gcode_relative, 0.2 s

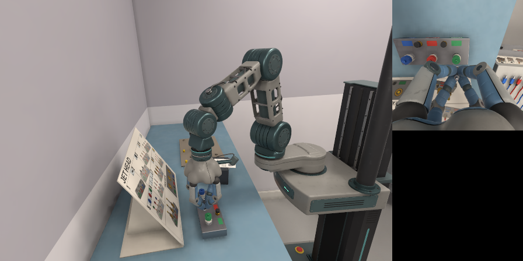R 495 211 118, 0 1 -100, 65 76 1, 8, tips 0 -15 157, 12 0 157, 0 13 158, -15 0 157. Base. Camera 521 764 568, -2 -94 -35, -100 5 -6

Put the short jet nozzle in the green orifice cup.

G91 G1 X-2.4 Y-0.4 Z-2.1 A0.0 B0.0 C0.0 S0.0
